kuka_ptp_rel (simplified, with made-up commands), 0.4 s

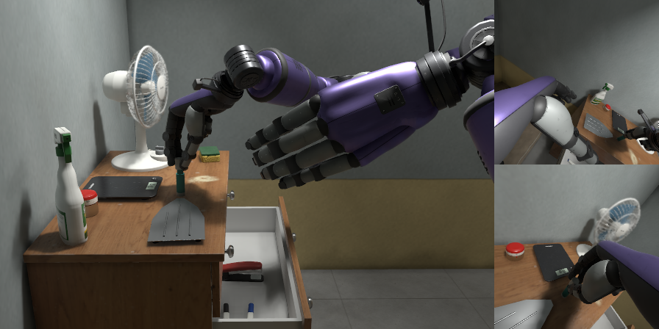R joints 73 17 -54 74 16 -98 87, 1027 -270 426, 20 5 -98, 63 -77 9, 11, tips 27 64 217, 43 101 220, 10 102 218, -17 76 97, -39 74 88. L joints 48 34 -25 135 33 -93 113, 750 179 630, 43 -75 -50, -80 -57 17, 168, tips 26 18 216, 37 -182 218, 7 -183 219, -22 -184 213, -49 -181 180. Torso joints 386. Camera 869 1064 858, -2 -95 -32, -100 2 1

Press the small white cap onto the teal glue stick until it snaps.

R: PTP_REL {A1 -0.16, A2 0.28, A3 0.14, A4 0.95, A5 0.02, A6 -0.64, A7 0.09}
R: GRIP(0.0)
